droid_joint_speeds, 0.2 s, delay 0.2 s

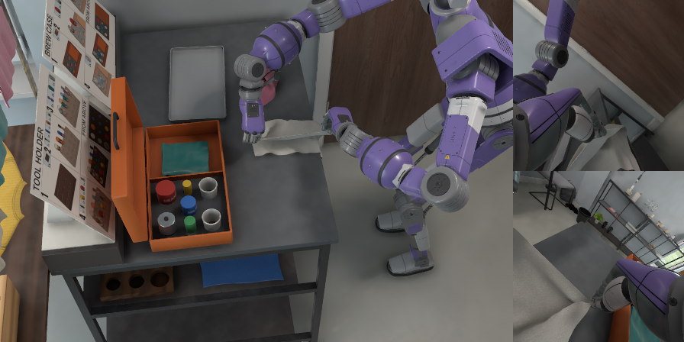R joints 90 4 -69 46 85 -64 -61, 593 55 855, 9 -8 -99, 0 100 -8, 0, tips 17 41 125, 17 52 126, 4 44 124, -13 47 121. L joints 65 62 -74 121 98 -27 -67, 361 60 864, 24 -35 -91, 9 94 -34, 0, tips 9 -44 123, 20 -38 121, 4 -53 128, -13 -48 122. Torso joints 447. Base. Camera 720 1358 2507, -6 -58 -81, -99 12 -2

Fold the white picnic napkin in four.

[-0.06, -0.18, -0.02, -0.33, -0.05, 0.08, -0.16, 1.00, 0.000, 0.000, 0.000, 0.000, 0.000, 0.000, 0.000, 0.000, 0.000, 0.000, 0.000, 0.000, -0.39, -0.15, 0.23, -0.33, 0.52, -0.07, -0.79, 1.00, 0.000, 0.000, 0.000, 0.000, 0.000, 0.000, 0.000, 0.000, 0.000, 0.000, 0.000, 0.000, 0.000, 0.000, 0.000, 0.00]
